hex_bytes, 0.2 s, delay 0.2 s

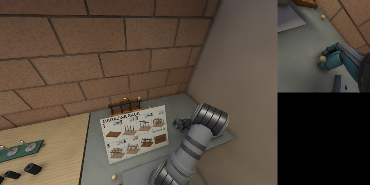R 317 703 441, 0 100 0, -28 0 96, 14, tips 13 26 104, 20 53 105, 5 53 105. Base. Camera 719, 0 61 79, 100 0 0

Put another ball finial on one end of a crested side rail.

8068106CD800800800FFF800800800800800800800800800800800800
